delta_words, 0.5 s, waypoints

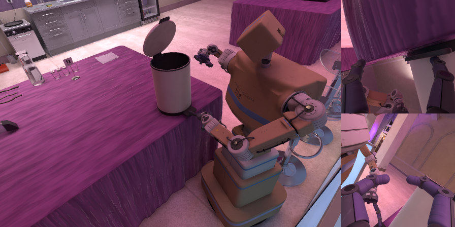R 150 577 1140, -11 -20 -97, -85 -49 20, 29, tips 0 -23 130, 0 23 131. L 117 873 1023, -14 42 90, -98 -21 -5, 126, tips 0 73 147, 0 -74 147. Camera 1654, -6 64 76, 100 9 0

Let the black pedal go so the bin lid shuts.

R right 6 down 61 near 43 tipaway 1 tipright 2 open 1t500499501i500500500 L up 15 tipaway 0t500501500
